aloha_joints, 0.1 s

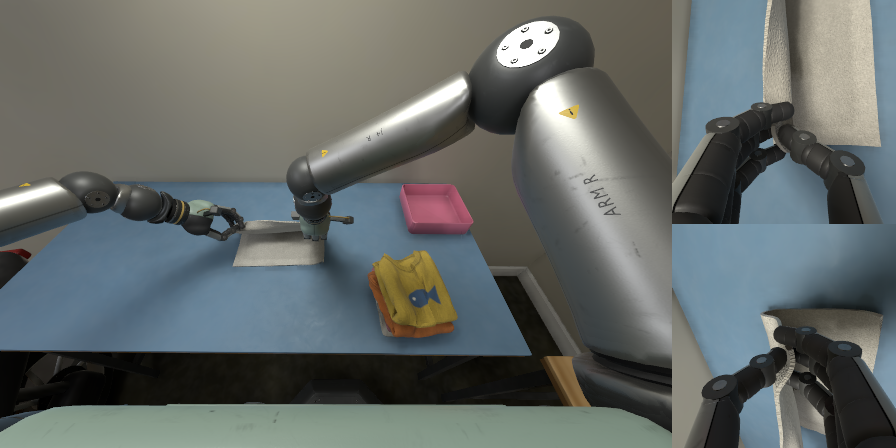R joints 115 -3 -124 99 -54 -8 12, 568 60 91, 46 5 -89, -89 2 -46, 2, tips 0 -6 143, 23 1 143, 0 14 148, -23 2 145. L joints 104 75 -117 108 -38 12 116, 567 302 92, 38 -51 -78, -89 5 -46, 0, tips 0 3 142, 23 -1 144, 0 -14 149, -23 -4 144. Torso joints 658. Base. Head 0 49. Camera 133 3 602, 66 0 -75, 0 -100 0
[1.814, 1.300, -2.050, 1.880, -0.668, 0.215, 2.020, 0.00, 0.000, 0.003, 0.142, 0.023, -0.001, 0.144, 0.000, -0.014, 0.149, -0.023, -0.004, 0.144, 2.014, -0.060, -2.157, 1.734, -0.948, -0.139, 0.216, 0.01, 0.000, -0.006, 0.143, 0.023, 0.001, 0.143, 0.000, 0.014, 0.148, -0.023, 0.002, 0.145, 0.658, 0.000, 0.000, 0.000, 0.002, 0.849]

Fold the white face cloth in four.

[1.798, 1.351, -2.060, 1.963, -0.633, 0.108, 1.995, 0.00, 0.000, -0.005, 0.138, 0.023, -0.001, 0.144, 0.000, 0.000, 0.143, -0.023, -0.002, 0.143, 2.016, -0.106, -2.174, 1.787, -0.976, -0.225, 0.307, 0.00, 0.000, 0.005, 0.137, 0.023, 0.000, 0.143, 0.000, 0.000, 0.143, -0.023, 0.000, 0.144, 0.658, 0.000, 0.000, 0.000, 0.005, 0.850]
